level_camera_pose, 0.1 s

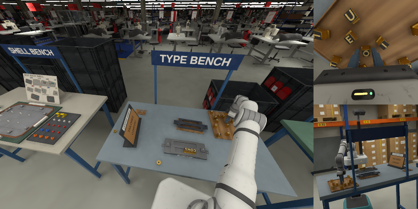R 615 718 593, 0 100 0, -66 0 -75, 32. Base. Head 23 42. Camera 753, 0 67 74, 100 0 0
R654679398500600500434500425032 B500500500 E500500

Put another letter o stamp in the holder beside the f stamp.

R654680398
